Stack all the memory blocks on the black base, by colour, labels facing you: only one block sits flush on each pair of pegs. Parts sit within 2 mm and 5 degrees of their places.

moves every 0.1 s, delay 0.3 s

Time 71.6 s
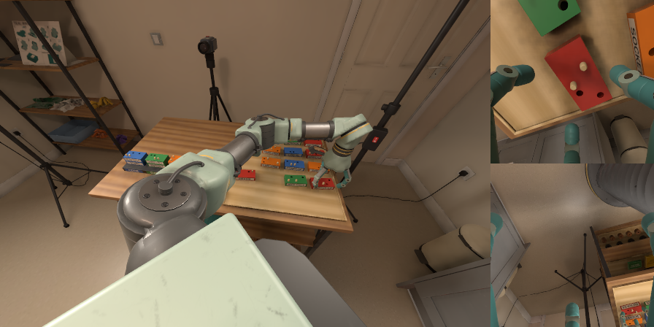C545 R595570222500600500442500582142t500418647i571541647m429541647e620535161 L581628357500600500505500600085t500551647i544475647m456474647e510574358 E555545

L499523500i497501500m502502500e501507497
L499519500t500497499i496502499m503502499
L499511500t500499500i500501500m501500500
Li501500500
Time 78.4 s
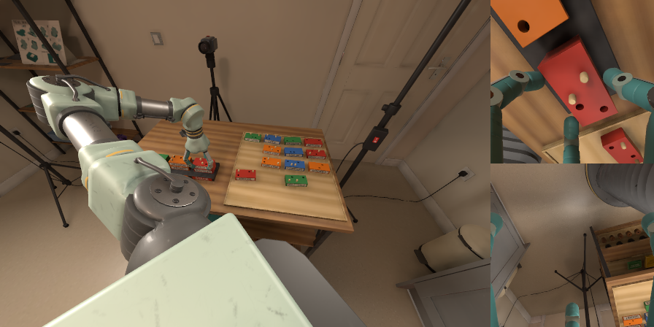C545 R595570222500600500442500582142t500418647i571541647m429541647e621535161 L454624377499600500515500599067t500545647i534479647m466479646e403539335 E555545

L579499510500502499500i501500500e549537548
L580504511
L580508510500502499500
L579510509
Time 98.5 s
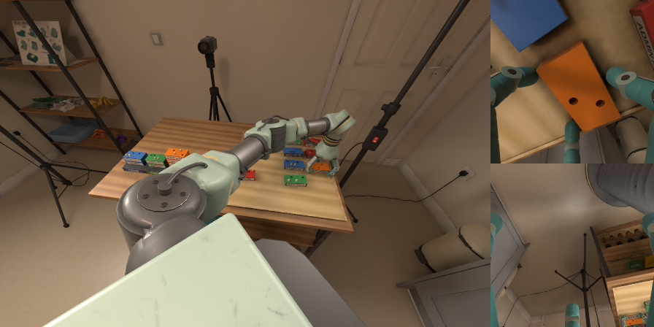C545 R595570222500600500442500582142t500418647i571541647m429541647e620535161 L584637380500600500517500599078t500547647i541477646m459476647e518573354 E555545

Lt500496500i496502500m504502500
Lt500488500i490506500m510506500
Lt500488500i490506500m510506500
L498497499t500498499i496502499m503502499
L498489499t500497499i496503499m504503499
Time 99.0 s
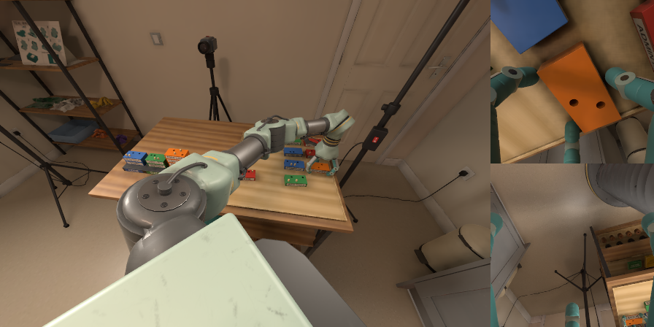C545 R595570222500600500442500582142t500418647i571541647m429541647e620535161 L584637380500600500517500599073t500544647i539478647m461477647e517573354 E555545

L496480499t500496499m503503499
L487469499t500493499i496504499m504504499
L475463499
L455460500i498504500
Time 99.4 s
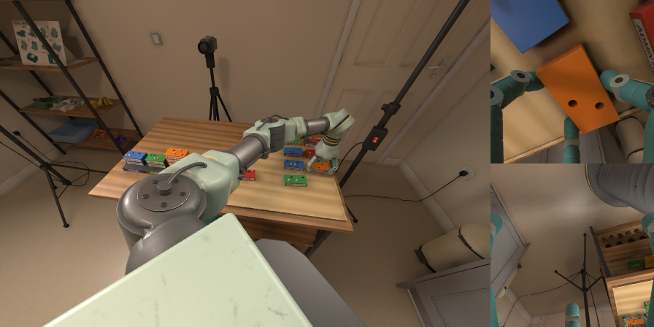C545 R595570222500600500442500582142t500418647i571541647m429541647e620535161 L584636380500600500517500599060t500540647i532481646m468481646e517573355 E555545

L440461500m502504500
L428466500
L424471500
L422475500
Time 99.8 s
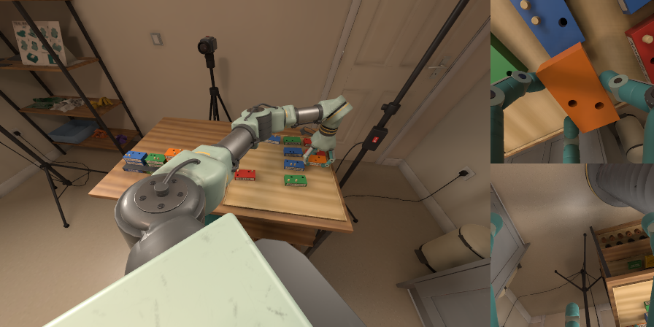C545 R595570222500600500442500582142t500418647i571541647m429541647e619535161 L574623380501600501517499598059t500539647i531481646m469481646e507567361 E555545

L422477500499499501500i499505499m501505499
L422480500
L421482500
L420484500
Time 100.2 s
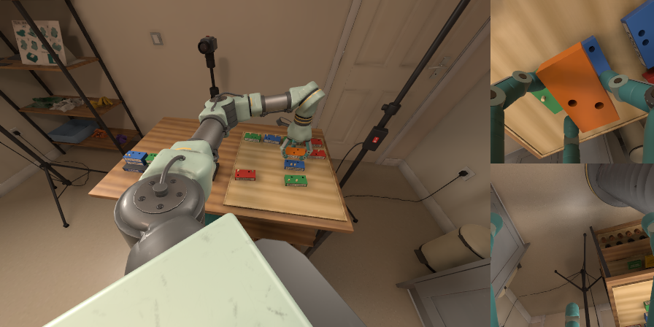C545 R595570222500600500442500582142t500418647i571541647m429541647e620535161 L547613380501600501517499599058t500539647i531481647m469481647e481562368 E555545

L420486500
L421487500
L421489499
L420491499500499500500
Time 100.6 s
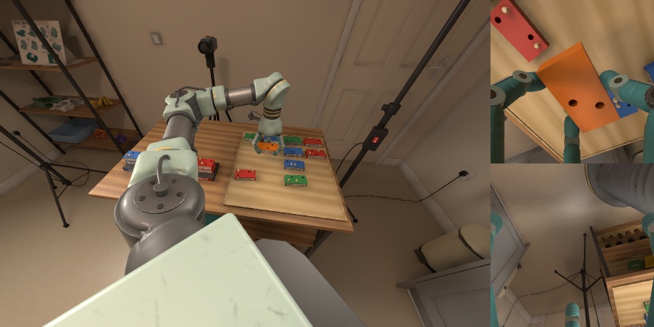C545 R595570222500600500442500582142t500418647i571541647m429541647e620535161 L519607381501600500516500599058t500540647i531482646m469482646e454558367 E555545

L420492499
L420494500
L420495500
L420498500
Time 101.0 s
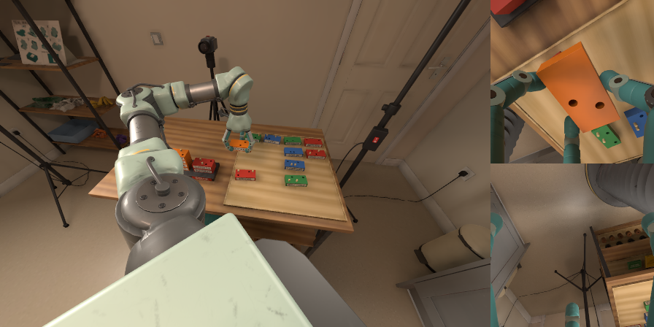C545 R595570222500600500442500582142t500418647i571541647m429541647e620535161 L491604381501600500516500599058t500540647i531482646m469482646e428553357 E555545

L420499500
L421502499500499501500e464487455
L422503499e469491457
L430505499e476496464
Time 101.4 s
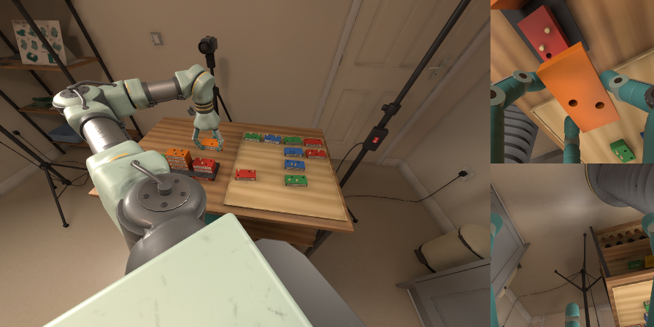C545 R595570222500600500442500582142t500418647i571541647m429541647e621535161 L463603382501600500516500599058t500540647i531482646m469482646e408546341 E555545

L441506499
L456507499
L469506499
L483503499
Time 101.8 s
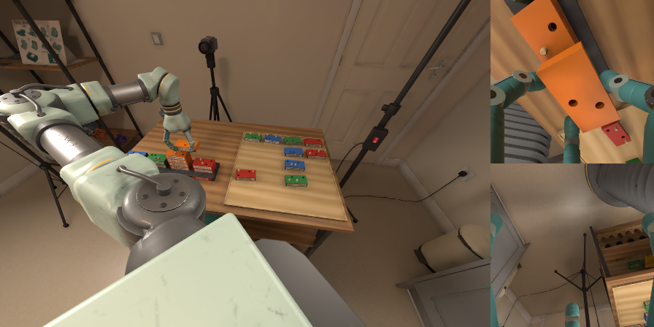C545 R595570222500600500442500582142t500418647i571541647m429541647e621535161 L436605382501600500515500599058t500540647i531482646m469482646e396542326 E555545

L493500499
hold
hold
hold
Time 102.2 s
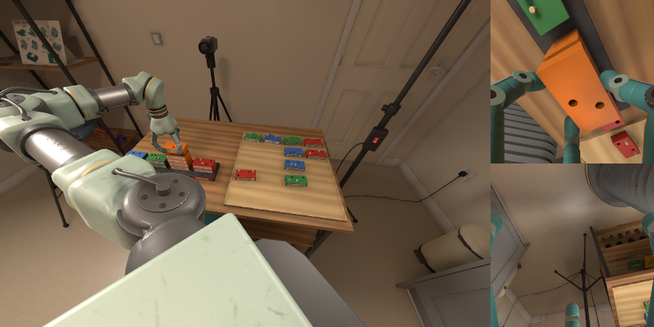C545 R595570222500600500442500582142t500418647i571541647m429541647e621535161 L426608382500600500515500599058t500540647i531482646m469482646e393542320 E555545

hold
hold
L501498498
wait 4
L500500499501501501500
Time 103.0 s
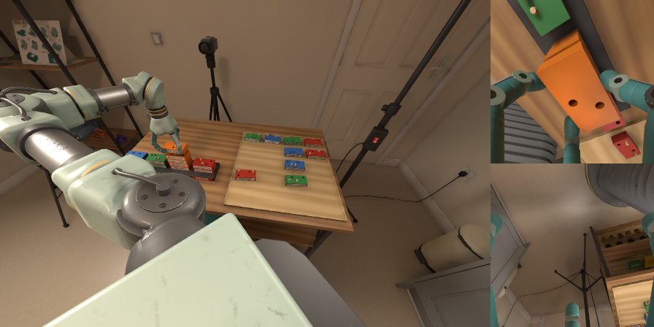C545 R595570222500600500442500582142t500418647i571541647m429541647e621535161 L426608382500600500515500599058t500540647i531482646m469482646e393542320 E555545

L500502499501502503500
L500504499
L500504499
L500505499
L500505499
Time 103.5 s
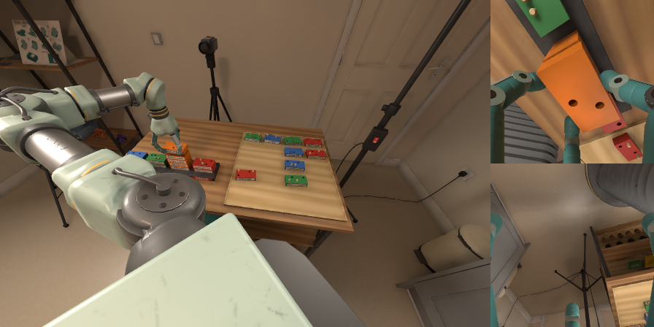C545 R595570222500600500442500582142t500418647i571541647m429541647e621535161 L426609382498600501516500599058t500540647i531482646m469482646e393542320 E555545

L499504499
hold
hold
hold
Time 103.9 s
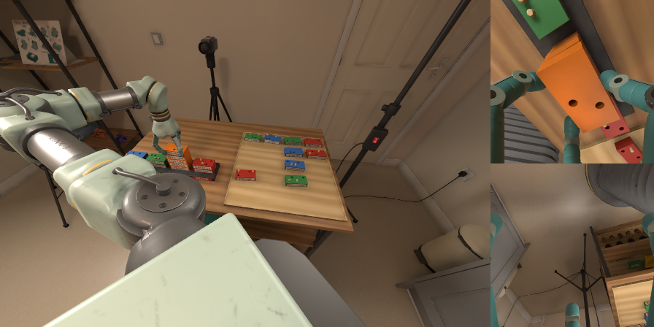C545 R595570222500600500442500582142t500418647i571541647m429541647e621535161 L426611382497600501516500599058t500540647i531482646m469482646e393542321 E555545

L500499498
L500499497
hold
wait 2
Lt500495499i500503500m500503500
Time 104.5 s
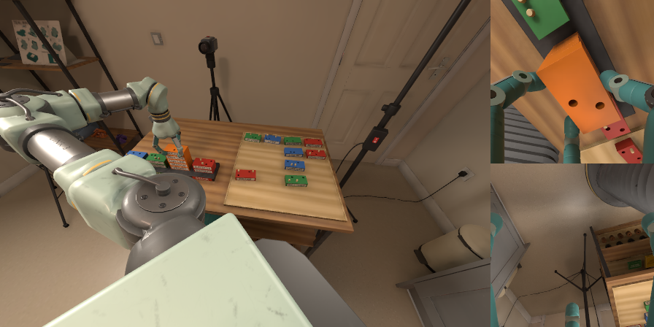C545 R595570222500600500442500582142t500418647i571541647m429541647e621535161 L426611382497600501516500599058t500540647i531482646m469482646e393542320 E555545

Lt500498500i500501500m500501500
Lt500501500i501500500m499500500
L500496499t500502500i502499500m498499500
L500487499t500503500i503498500m497498500
L502476500t500504500i504498500m496498500
L514469504t500510500i511494500m489494500e507492510
L531471510500501500500t500507500e514497523
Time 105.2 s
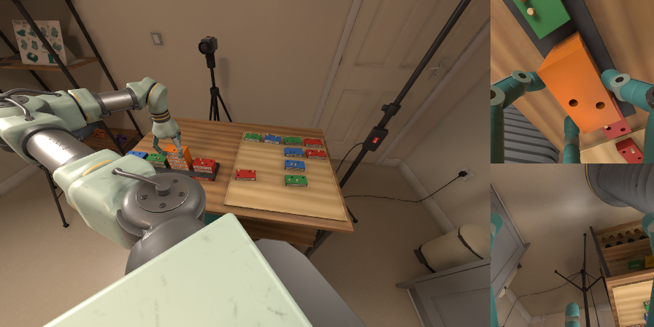C545 R595570222500600500442500582142t500418647i571541647m429541647e621535161 L426611381497600501516500599061t500542647i532481647m468481646e393542320 E555545

L550482518500502499500
L562495523500502499500
L568506525500502499500
L569513525500502500500
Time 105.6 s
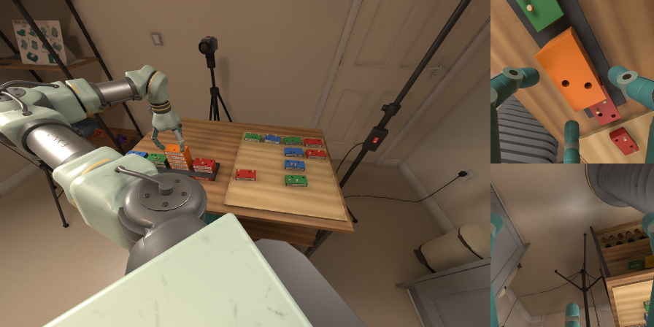C545 R595570222500600500442500582142t500418647i571541647m429541647e621535161 L430602383497600501517499599080t500550647i541476647m460476646e395540323 E555545

L568517524500503500500
L568519524500503499500
L567521524
L567522524500502499500
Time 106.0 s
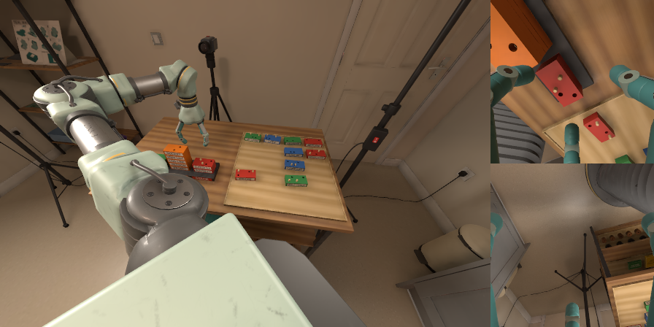C545 R595570222500600500442500582142t500418647i571541647m429541647e621535161 L453603392498600501519500598085t500550647i544474647m457475646e406543340 E555545

L566524523
L566524523501503499500
L566525523e565524526
L565524523501503499500
